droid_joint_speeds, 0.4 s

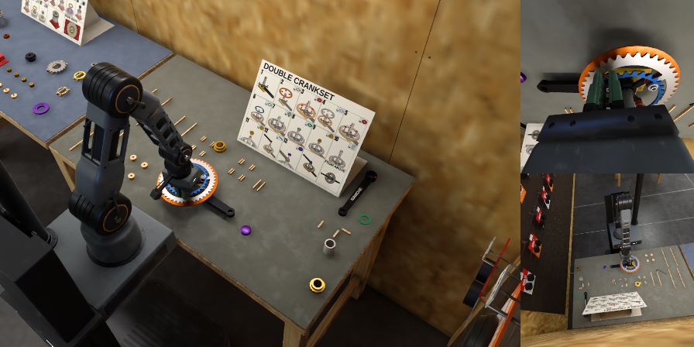R joints 2 18 146 -1 17 170, 321 -12 75, 0 -1 -100, -15 99 -1, 8. Torso joints 584. Base. Camera -278 -723 1273, 51 36 -78, 58 -82 0

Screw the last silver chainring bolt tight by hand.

[0.02, 0.00, 0.00, 0.00, 0.01, -0.44, 0.75, 0.000, 0.000, 0.000, 0.000]
